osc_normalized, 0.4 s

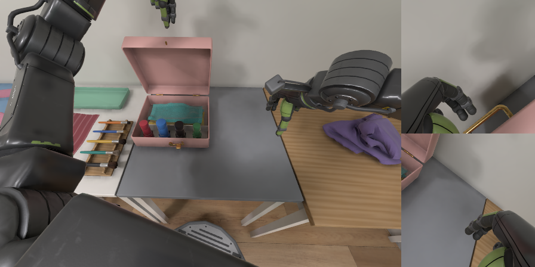R 461 -77 210, 1 0 -100, 96 27 1, 84, tips 15 -2 124, 24 96 125, 6 96 125, -10 40 66, -21 39 60. L 614 319 375, -1 -2 -100, -98 -22 2, 32, tips 15 -23 124, 23 -70 126, 6 -70 125, -10 -40 66, -21 -39 60. Base. Head 19 52. Camera 94 26 534, 58 21 -79, 33 -94 0

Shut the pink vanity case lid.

[0.000, 0.000, 0.000, 0.000, 0.000, 0.000, -0.76, 0.000, 0.000, 0.000, 0.000, 0.000, 0.000, 0.000, 0.000, 0.000, 0.000, 0.000, 0.000, 0.000, 0.000, 0.000, 0.188, 0.152, -0.059, 0.005, -0.004, 0.116, 0.34, 0.000, 0.000, 0.000, 0.000, 0.000, 0.000, 0.000, 0.000, 0.000, 0.000, 0.000, 0.000, 0.000, 0.000, 0.000, 0.000, 0.000, 0.000, 0.000, 0.000]
